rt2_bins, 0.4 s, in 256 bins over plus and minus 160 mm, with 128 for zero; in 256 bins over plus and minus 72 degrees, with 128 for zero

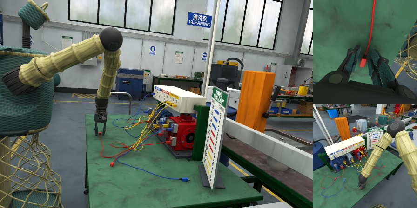R 499 -24 21, 1 11 -99, -99 10 1, 32. Base. Camera 390 -1522 533, 31 93 -18, 95 -29 10

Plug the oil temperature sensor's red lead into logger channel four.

0 128 128 131 128 128 128 255 128 128 128
